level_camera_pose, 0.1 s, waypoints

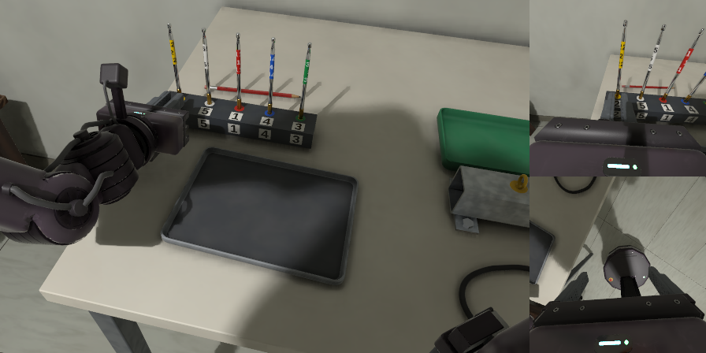R 127 256 12, 0 100 0, 42 0 -91, 110. L -132 390 512, 20 25 95, 98 0 -21, 10. Camera 441, 2 74 67, 100 -3 0
R532564253500600500542500409110 L467597378520525595598500479010

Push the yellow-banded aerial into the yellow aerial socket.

L464592370521526594598500478023
